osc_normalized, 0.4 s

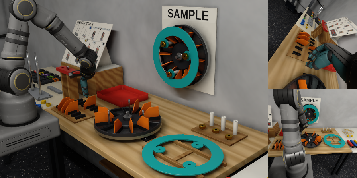R 388 44 945, 2 -1 -100, 40 92 0, 16, tips 13 25 105, 18 54 105, 3 54 106. Base. Camera -351 -1185 1430, 61 73 -31, 76 -65 -4

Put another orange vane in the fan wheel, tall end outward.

[0.042, 0.582, -0.003, -0.044, -0.124, 0.233, 0.60, 0.000, 0.000, 0.000, 0.000, 0.000, 0.000, 0.000, 0.000, 0.000, 0.000, 0.000, 0.000]
